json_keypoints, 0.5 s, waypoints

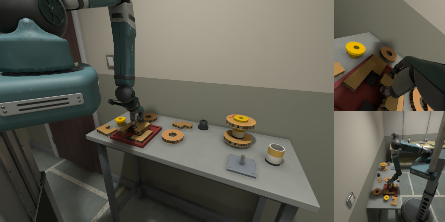R 335 303 58, -7 10 -99, 81 58 0, 17, tips 15 25 124, 15 70 126, 6 43 68. Base. Camera 113 -414 439, 45 81 -38, 87 -49 -1
{"arm": {"points": [343.9, 291.4, 177.2, 320.3, 292.5, 58.1, 350.3, 313.9, 58.0], "thumb": [15.1, 25.0, 124.3], "index": [14.9, 70.1, 125.7], "middle": [6.2, 43.4, 67.7]}, "base": [0.0, 0.0, 0.000]}

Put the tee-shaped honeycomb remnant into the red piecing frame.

{"arm": {"points": [345.7, 296.0, 175.2, 328.2, 301.5, 56.1, 345.8, 314.3, 56.1], "thumb": [15.2, 29.4, 123.4], "index": [15.4, 65.3, 125.0], "middle": [6.2, 43.4, 67.6]}}
